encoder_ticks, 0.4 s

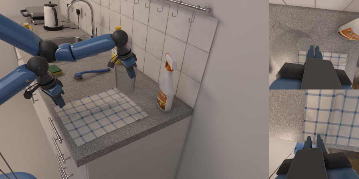R joints -48 27 89 7 -99 -13, 440 221 53, 11 29 -95, 89 -45 -3, 21. L joints 18 50 59 -11 -90 20, 718 465 119, 24 28 -93, 65 -76 -6, 8. Torso joints 709. Camera 878 -470 631, -12 84 -53, 98 19 7
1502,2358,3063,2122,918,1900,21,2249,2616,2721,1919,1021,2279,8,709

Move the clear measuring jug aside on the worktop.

1502,2358,3063,2122,918,1900,21,2307,2687,2618,1953,1067,2207,0,709
